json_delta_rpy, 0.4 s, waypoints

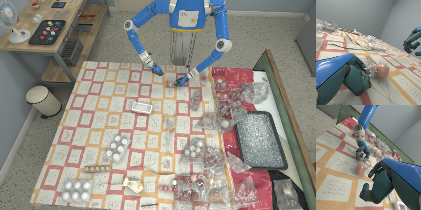R 466 -232 860, -2 2 -100, 41 91 1, 12, tips 17 28 106, 17 66 108, 7 44 74. L 475 -78 770, -14 -85 -50, -99 16 1, 0, tips 12 -44 105, 19 -53 109, 7 -45 63. Base. Camera 1497 -142 2072, -51 -4 -86, -7 100 -1

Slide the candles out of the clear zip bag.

{"right": {"position": {"x": 8.5, "y": 20.7, "z": -20.0}, "rotation": {"roll": 2.2, "pitch": 3.1, "yaw": -16.6}, "grip": 0.14, "thumb": {"thumb_x": 0.1, "thumb_y": -1.3, "thumb_z": 0.1}, "index": {"index_x": -0.3, "index_y": 1.0, "index_z": 0.0}, "middle": {"middle_x": 0.0, "middle_y": 0.0, "middle_z": 0.1}}, "left": {"position": {"x": 0.7, "y": -0.9, "z": 0.2}, "rotation": {"roll": -0.1, "pitch": -0.2, "yaw": 0.4}, "thumb": {"thumb_x": 7.1, "thumb_y": -9.5, "thumb_z": -4.4}, "index": {"index_x": 2.5, "index_y": 10.1, "index_z": -6.4}, "middle": {"middle_x": 0.0, "middle_y": 0.0, "middle_z": 0.2}}, "base": {"forward": 0.8, "left": 0.0, "turn_left": 0.0}}
